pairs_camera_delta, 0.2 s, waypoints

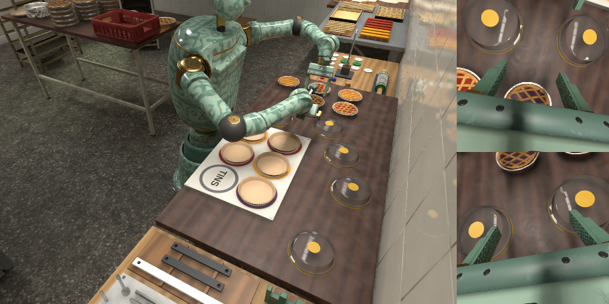R 334 -165 1267, 33 11 94, 89 28 -35, 110. L 401 -279 1347, -22 95 23, -90 -29 33, 80. Base. Camera 790, 0 -75 -66

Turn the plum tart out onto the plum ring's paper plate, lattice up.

R: position x=+0 y=+0 z=+0 | L: position x=-1 y=+0 z=+0 rotation rx=+0.0 ry=+0.2 rz=-0.1 | base forward=-9 left=+91 turn_left=+0.1
